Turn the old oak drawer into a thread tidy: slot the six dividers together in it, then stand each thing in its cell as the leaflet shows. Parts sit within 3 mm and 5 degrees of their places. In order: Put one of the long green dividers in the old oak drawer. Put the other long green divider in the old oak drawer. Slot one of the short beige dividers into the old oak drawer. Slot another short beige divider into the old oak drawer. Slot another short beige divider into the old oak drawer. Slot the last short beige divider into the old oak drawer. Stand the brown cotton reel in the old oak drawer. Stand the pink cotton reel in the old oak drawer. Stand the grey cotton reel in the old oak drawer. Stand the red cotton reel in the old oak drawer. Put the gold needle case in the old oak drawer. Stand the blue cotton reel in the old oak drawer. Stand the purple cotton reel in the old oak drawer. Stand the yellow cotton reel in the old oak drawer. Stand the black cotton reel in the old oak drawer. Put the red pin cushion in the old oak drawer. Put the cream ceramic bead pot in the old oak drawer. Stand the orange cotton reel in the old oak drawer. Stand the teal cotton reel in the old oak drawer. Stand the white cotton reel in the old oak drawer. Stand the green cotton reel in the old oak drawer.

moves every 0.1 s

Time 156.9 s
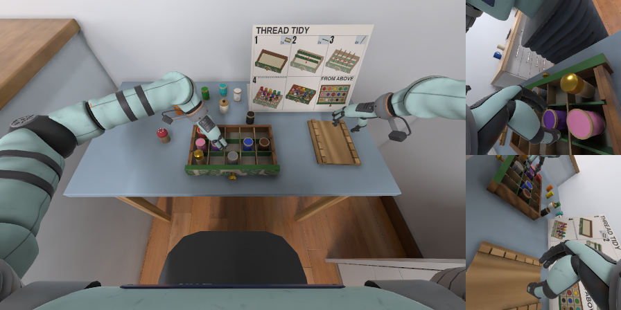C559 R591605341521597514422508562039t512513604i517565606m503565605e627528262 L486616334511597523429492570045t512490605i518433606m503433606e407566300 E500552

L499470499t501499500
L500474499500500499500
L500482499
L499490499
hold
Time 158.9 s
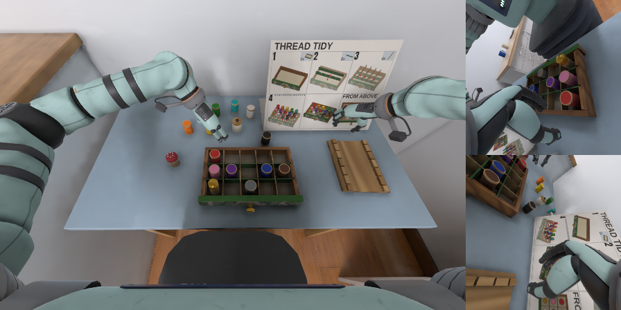C559 R590605341521597515422507562039t512513604i517565606m503565605e627528263 L486605335512597523429492570044t513489605i518432606m503432606e406560302 E500552

hold
hold
hold
hold
L498500504500498500500t500501500
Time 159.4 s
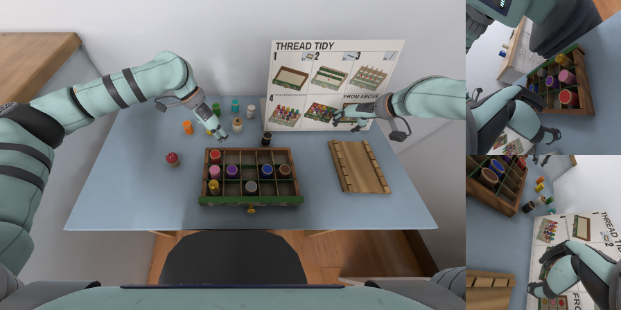C559 R591605341521597515422508562039t512513604i517565606m503565605e627528262 L486605334512597523429492570044t513489605i518432606m503432606e406560302 E500552

L495502511500496500500t500502500i500499500m500499500
L492503517500494500500
L491504523500491500500
L489505528501489500500
L488506531501488500500
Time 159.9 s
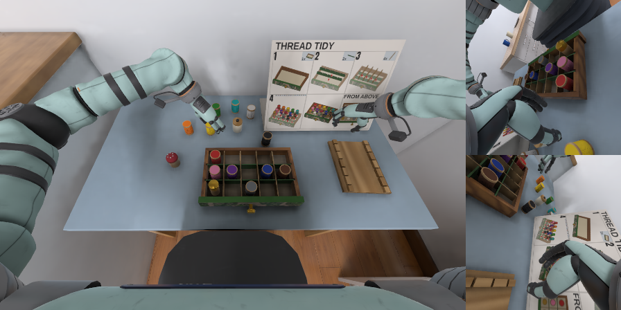C559 R591605341521597514422508562039t512513604i517565606m503565605e627528262 L482607346509597524420492559047t513490605i518431606m503431606e408561302 E500552

L489507528500488500500
L491508523501490500500
L494509514501494500500
L497508506
hold
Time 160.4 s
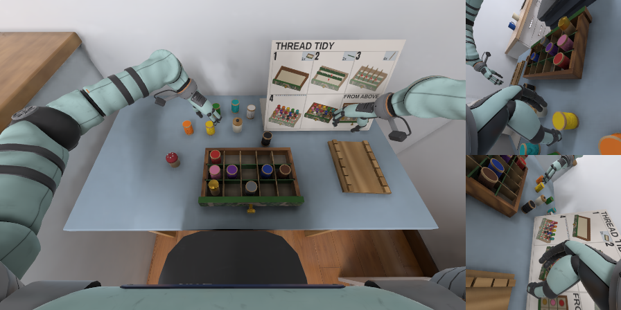C559 R591605341521597514422508562039t512513604i517565606m503565605e627528262 L478613356505597525412493547047t513491605i518431606m503431606e411564303 E500552

L499500499
hold
hold
hold
R493499499500497500500t500496500i500504500m500504500 L500503500
R486499499500494500500 L500508501
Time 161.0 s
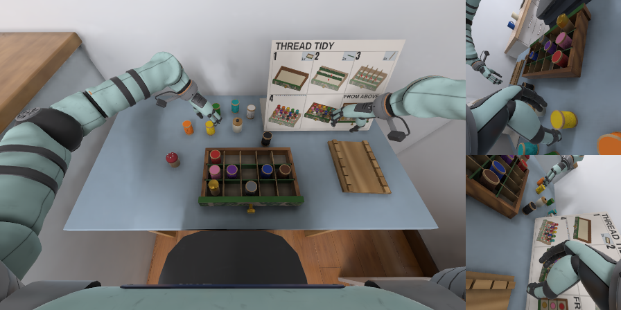C559 R589605341520597515420508559043t512512604i517567606m503567605e627528262 L478615357505597525412492547047t513491605i518431606m503431606e411565303 E500552

R478500500500491500500 L499512501
R470501500500488500500 L499513500t500497500i500503500m500504500
R465501499500485500500 L499511499t500495500i500505500m500506500
R463501499500484500500 L499508498m500506500
R462502500501484500500 L499504498t500495500i500506500m500506500
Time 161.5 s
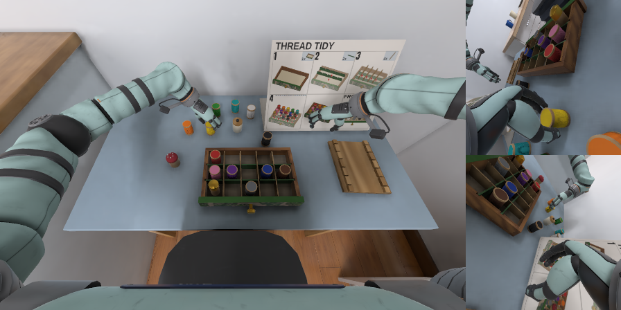C559 R571606342516597520407508537047t512510604i517569606m503569605e624530270 L478621357505597525412492547037t513486605i518436606m503437606e413568302 E500552

R462502500501483500500 Lt500496500i500506500m500506500
R462501500500483500500e486506524 Lt500496500i500506500m500506500
R462501500500484500500e484507525 Lt500495500i500507500m500506500
R462502500500484500500e483507524 Lt500499499i500502499m500502499
R463502500500483500500 Lt500494499i500504499m501502499
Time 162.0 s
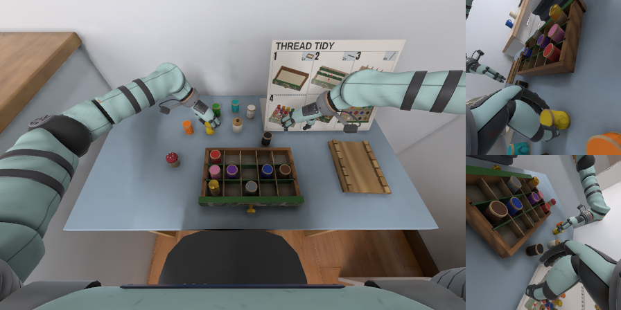C559 R550609343509597524400508505047t512510604i517569606m503569605e616534283 L478621357505597525412492547030t513485605i518442606m503443606e413569302 E500552

R463501500501483500500 Lt501489498i500505498m501502498
R463502499501484500500 L500498499
R467502499500484501500 L500490499i500506499m500504499
R472504500500486501500 L500482498
R482506500500492500500 L503471495
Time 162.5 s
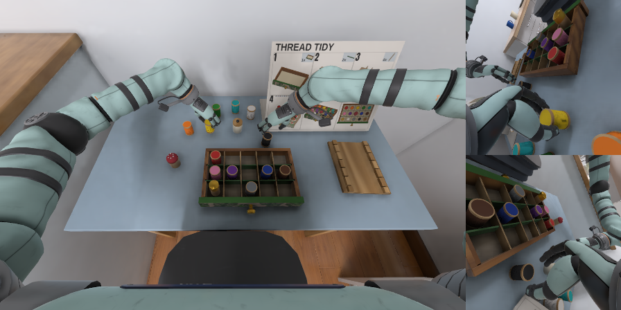C559 R533611343502597525403508477047t512510604i517569606m503569605e606541294 L479617357505597525412492547029t513483605i518442606m504442606e413567302 E500552

R490507499 L509464490500502500500
R496504498 L521473478500505500500e500485505
Re498500502 L532486467500508500500
R501499499 L536494462500509500500
L537497461500509500500
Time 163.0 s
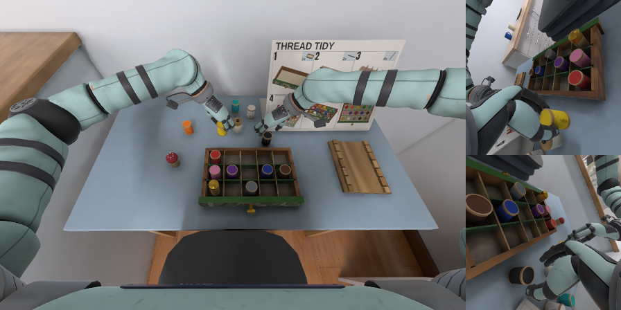C559 R531613343502597525403508476047t512510604i517569606m503569605e604541296 L493607342508596526419491557029t513483605i518442606m503443606e413561304 E500552

L537499461499509500500
L537498462499509500500
L534499465500509500500
L528501470500508499500
L519504479499505499500
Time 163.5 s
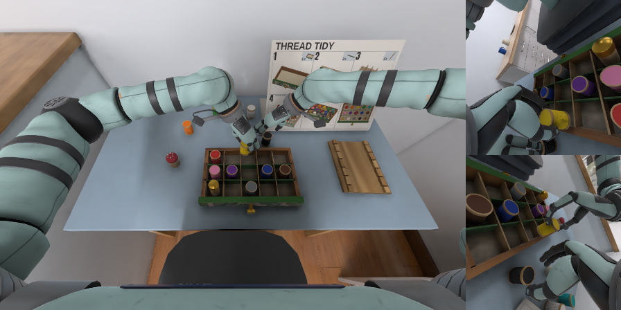C559 R531613343502597525403508476047t512510604i517569606m503569605e604542296 L511607324512596524429492570029t513483605i518442606m503443606e422562307 E500552

L510506488
L503504494500501500500
hold
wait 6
R500499499
hold
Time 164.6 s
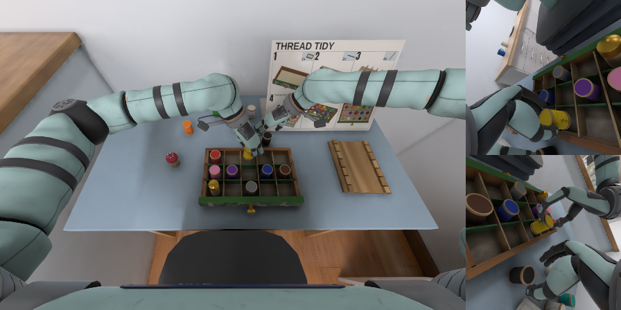C559 R531613343502597525403508476047t512510604i517569606m503569605e604542296 L513609322512597523430492570029t513483605i518442606m503443606e425564307 E500552

hold
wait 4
R500503500501500500500 L500505499
R500508501 L500512499
R500512501 L500515499
R499513500t501504500i500498500m500497500 L500516499499500499500
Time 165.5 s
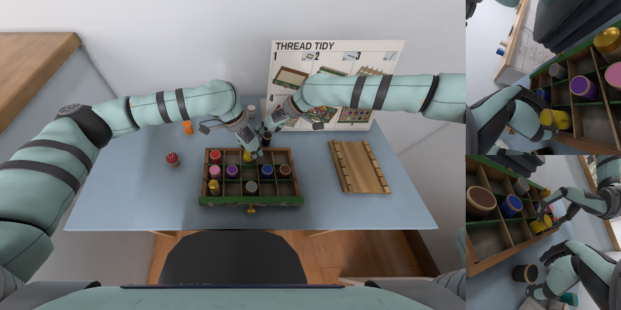C559 R532617344502597526403508476047t512510604i517569606m503569605e603544296 L513614322512597523430492570029t513483605i518442606m503443606e425567307 E500552

R499511499t501506500i500496500m500495500 L500513498
R499508498m500495500 L499509498t501493499i499505499m500503499
R499504498t500505500i500495500m500495500 L499505499t500498500i500502500m500501500
Rt500504500i500494500m500495500 L499501499t500501500i500499500m500499500
Rt500504500i500493500m500495500 Lt500501500i500499500m500498500
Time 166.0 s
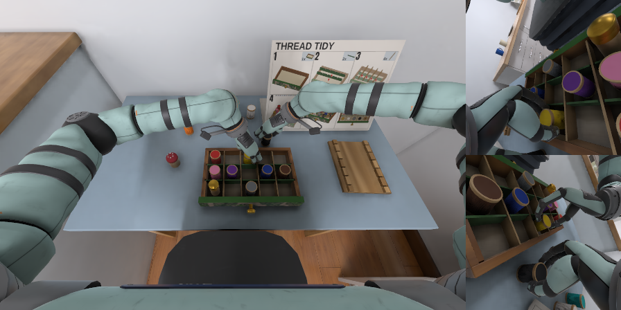C559 R531621344502596526403508476033t513517604i517563606m503562605e603547297 L513619322513597522430493571030t513485605i518441606m503442606e426570306 E500552

Rt500504500i500493500m500495500 Lt500502500i500498500m500498500
Rt500499500i500498499m500495500 L500499499t500502500i500497500m500497500
Rt500503500i500496499m500499500 L500498499t500505500i500493500m500493500
R500498499t500509498i500494498m500499499 L499492499i500492500m500492500
R500497499t501511498 L499484499t500502500
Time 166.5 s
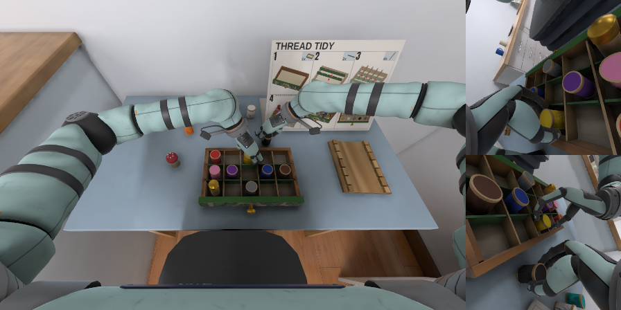C559 R531621344502596526403508476030t513517605i517559605m503559606e603547297 L513618322512597522429493571042t513489605i518434606m503435606e425570306 E500552

R499491499i500494499m500498499 L497474499i500498500
R499483499m500497499 L492467499t500501500i500499500m500498500
R499471498t501506499i500495499m500498499e501483499 L477474499498499501500t500503500i500497500m500497500
R499463495500499500500e503478497 L461486499495499502500
R498465483500495500500i500494499 L452495499494500503500
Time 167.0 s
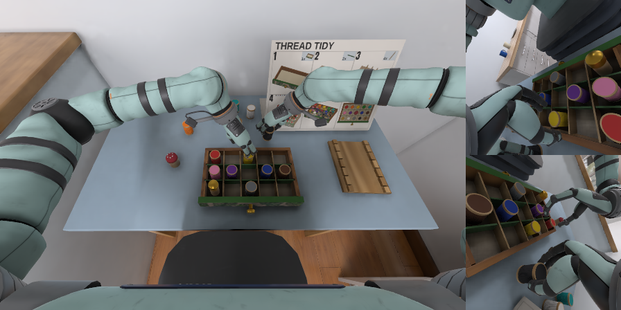C559 R531610343501596527403508476029t513517604i518559605m503559605e604539295 L503606322511597519429494570049t513491605i518430606m503430606e416562305 E500552

R497473470500491500500t500508499 L449500499495500503500
R497484459500487500500t501509499i499493499m500498500 L450502499495499503500
R496494451499484500500 L450503499494499503500
R496499448499483499500t501509498e508497492 L450503500494499503500
R496500448499483500500m501497499e506496493 L450503500495499503500
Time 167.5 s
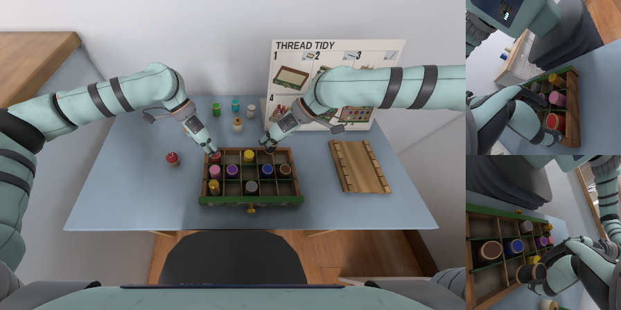C559 R530603321495596527412509453029t513518605i517559606m503559605e611534289 L476607322506599510428497569050t513492605i518429606m503429606e398559296 E500552

R496500448499483500500 L450504500495500503500
R497501449499483500500 L451504499494500503500
R497506457499486500500 L457504500494499503500
R498512466499489500500 L464506500495499503500
R499514480499493500500 L476508500
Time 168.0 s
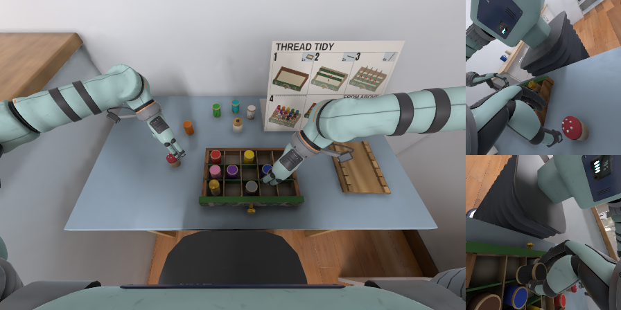C559 R528606297488596524428509431029t513518604i517559606m504559605e614536287 L452610322502600500427501568050t513492605i518429606m503429606e387557288 E500552

R499512492 L488508499
R500507497 L496504499500500501500
L499501499
hold
hold
hold
